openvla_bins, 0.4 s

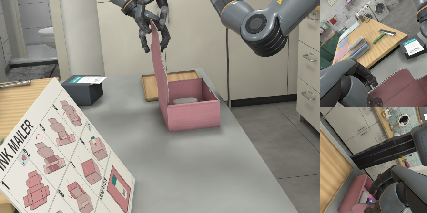R -20 -193 1556, 5 99 -9, 100 -5 -7, 28, tips 17 25 124, 26 70 124, 6 69 125, -15 69 121. L -17 -231 1375, 9 94 34, 99 -13 8, 19, tips 17 -31 123, 25 -66 124, 6 -66 124, -14 -65 121. Base. Camera 1321, -7 -94 -35

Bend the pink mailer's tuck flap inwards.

128 139 128 128 128 128 54 128 134 127 128 126 128 128 127 128 128 128 128 127 138 131 128 128 128 53 128 128 128 128 129 128 128 128 128 128 128 128 128 128 128
